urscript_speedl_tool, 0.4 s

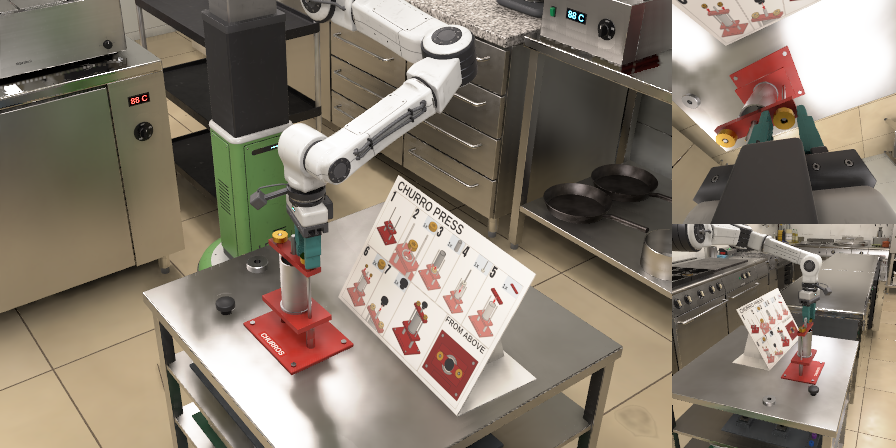R -61 900 1325, 0 100 0, 36 0 -93, 36. Base. Camera 1949, -1 53 85, 100 1 0

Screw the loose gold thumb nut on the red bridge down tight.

speedl(in_tool([0.000, -0.001, -0.002, 0.00, 0.00, -0.11]), a=5)
rq_move(208)
set_base([0.000, 0.000, 0.000])
